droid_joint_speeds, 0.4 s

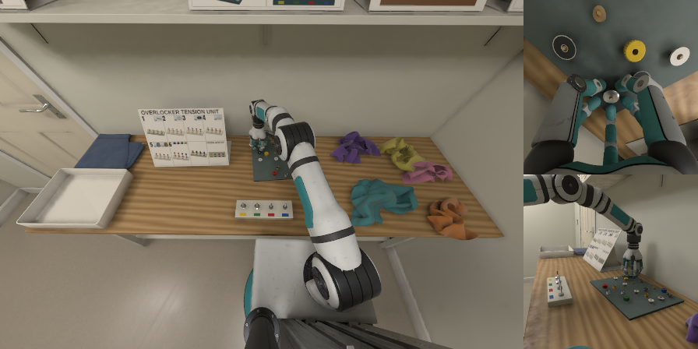R joints -19 66 49 0 64 -77, 741 241 25, 0 0 -100, -11 99 0, 35, tips 0 -26 147, 24 -8 147, 15 20 147, -15 21 146, -24 -8 146. Torso joints 668. Camera 15 192 782, 56 2 -83, 5 -100 0

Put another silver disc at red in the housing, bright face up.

[0.00, 0.00, 0.00, 0.00, 0.00, 0.00, 0.85, 0.000, 0.015, 0.000, -0.013, 0.005, 0.000, -0.007, -0.010, 0.000, 0.007, -0.010, 0.000, 0.010, 0.002, 0.000, 0.000]
